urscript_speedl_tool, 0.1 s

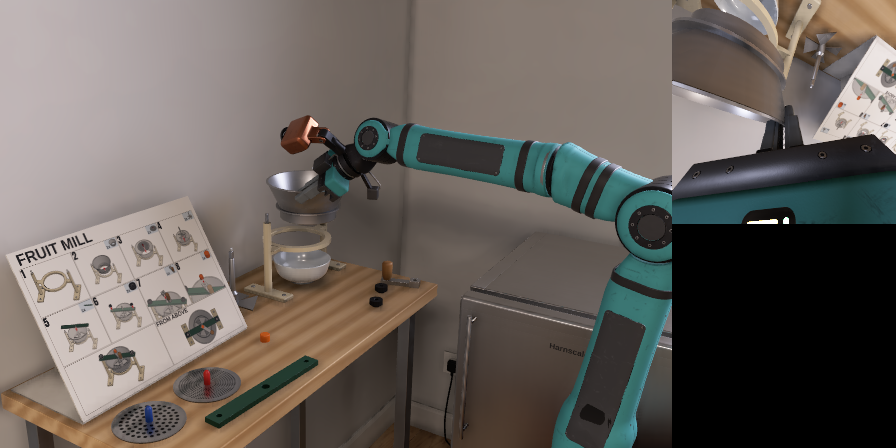R -69 434 1512, -72 61 34, -5 44 -89, 5. Camera 689, 0 31 95, 100 -1 0

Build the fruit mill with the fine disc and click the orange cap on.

speedl(in_tool([0.084, -0.046, 0.170, -0.08, -0.02, -0.02]), a=5)
rq_move(254)
